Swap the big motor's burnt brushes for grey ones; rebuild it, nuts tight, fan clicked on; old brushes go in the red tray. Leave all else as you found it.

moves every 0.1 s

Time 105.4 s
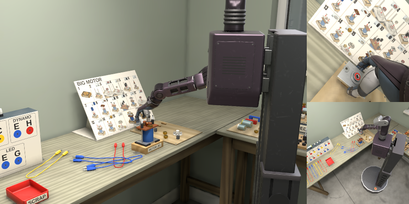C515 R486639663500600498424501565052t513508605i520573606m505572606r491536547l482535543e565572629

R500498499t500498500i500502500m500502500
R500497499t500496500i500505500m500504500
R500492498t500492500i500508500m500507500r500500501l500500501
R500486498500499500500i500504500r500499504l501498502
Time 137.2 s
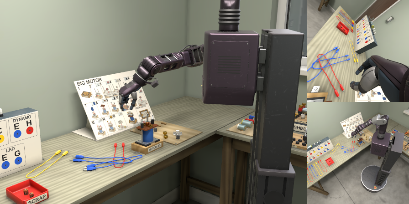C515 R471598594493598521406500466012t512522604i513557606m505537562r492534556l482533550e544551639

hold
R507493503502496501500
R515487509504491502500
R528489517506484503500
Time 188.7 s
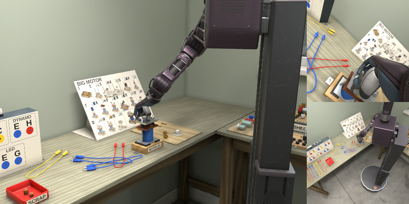C515 R487616601500600500424500565007t515525590i515551592m505537554r491535548l482535544e546536626

hold
Rt501502499i500498499
Rt500499500i500499500
Rt500498500i500502500
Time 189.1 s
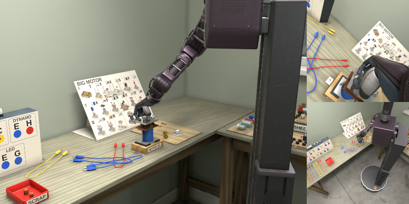C515 R487616601500600500424500565007t515525590i515550592m505537554r491535548l482535544e546536626

Rt500496501i500504500
Rt500498500
hold
hold
R500499499
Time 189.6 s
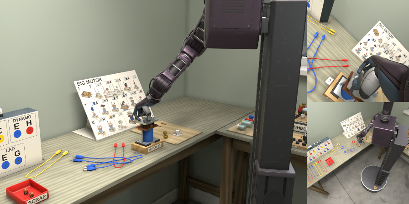C515 R487616601500600500424500565012t515522590i515554592m505537554r491535548l482535544e546536626

R500498499
R500497499i500501500m500500502r500500502l500500501
R500494498i499501500m500499505r500500503l500498502
R500489498m500499506r500500503l500499502
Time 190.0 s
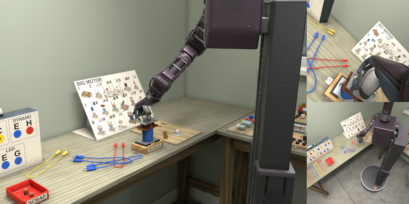C515 R487615601500600500424500565012t515522590i515555592m506537556r491535550l482534545e546536627

R500486499t500501500m500500505r500500503l501498503
R500485499m500500503
R500485499m500500502l501499502
R500485499r500500502
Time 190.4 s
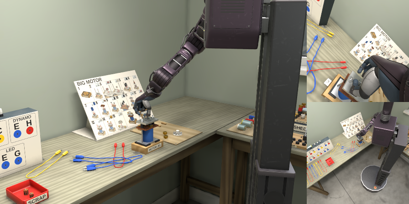C515 R487609601500600500424500565011t515523590i514555592m506536561r491535553l482532548e547533629

R500489499l500500501
R500495499l500500501
Rr500499501l500500501
hold
Rl500501501
hold
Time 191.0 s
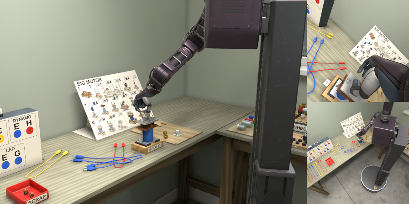C515 R487606601500600500424500565010t515523590i514555592m506536562r491534555l482533550e547532630

Rt500498504i499504505
Rt500489511i498514512
R500499499t500476513i498525512
Rt499472508i500525506
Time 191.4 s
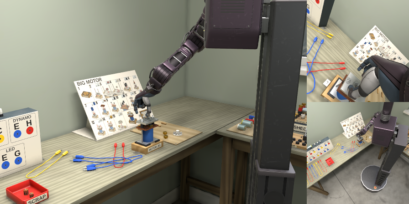C515 R487606601500600500424500565038t515506604i512577605m505536562r491534555l482533550e547532630

Rt498478502i501518500
hold
hold
hold
R501498500500493500500t500509501i500495501
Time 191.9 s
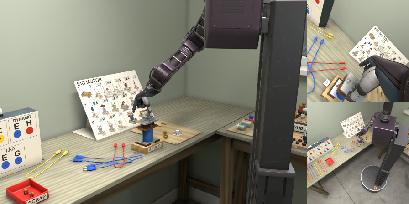C515 R487606601500600500424500565061t513490603i513589604m505536562r491534555l482533550e547532630

R502497500500485500500t500516501i500488501
R502496501500481500500i500486501
R502496501500480500500t500511500i500487500e506482511
R502496501500480500500t500513500i500487500
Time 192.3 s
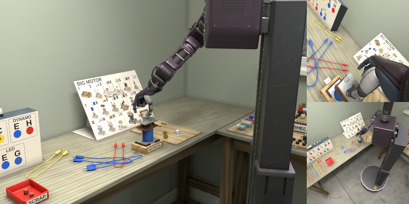C515 R488605602500600500410500544037t513506605i513574605m505536562r491534555l482533550e549526633

R502496501500480500500t500514500i500487500
R502496501500480500500t500511500i500488500
R502495501499480500500t500509500i500488500
R502495501499480500500t499509500i500489500
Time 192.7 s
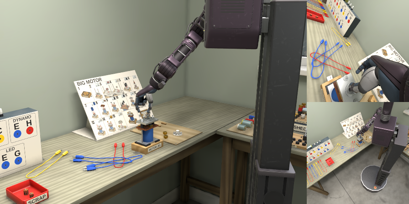C515 R488603603500600500402500517015t513520605i513558605m506536562r491534555l482533550e552520636

R503496501500480500500t500505500i500496500
R502497501500481500500t500505499i500495499
R502498502500481500500t500504500i500497500
R502499501500480500500t500503499i500496499
